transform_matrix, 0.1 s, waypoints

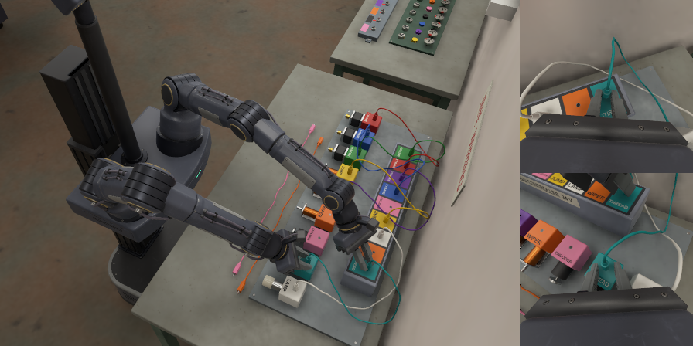R 628 -99 81, 53 36 -77, 57 -83 0, 28. L 787 -48 112, 58 -28 -76, -43 -90 0, 17. Base. Camera 762 -675 1262, -26 54 -80, 90 43 0
right matrix: 0.635 0.565 0.526 0.628 0.432 -0.825 0.365 -0.099 0.640 -0.005 -0.768 0.081; gripper: 0.028
left matrix: 0.689 -0.430 0.583 0.787 -0.328 -0.903 -0.277 -0.048 0.646 0.000 -0.763 0.112; gripper: 0.017
base: 0.000 0.000 0.000

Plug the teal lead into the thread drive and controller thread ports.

right matrix: 0.632 0.572 0.523 0.628 0.443 -0.820 0.362 -0.099 0.636 0.002 -0.772 0.082
left matrix: 0.692 -0.431 0.579 0.786 -0.334 -0.902 -0.273 -0.048 0.640 -0.005 -0.768 0.109; gripper: 0.028
base: 0.000 -0.001 0.000
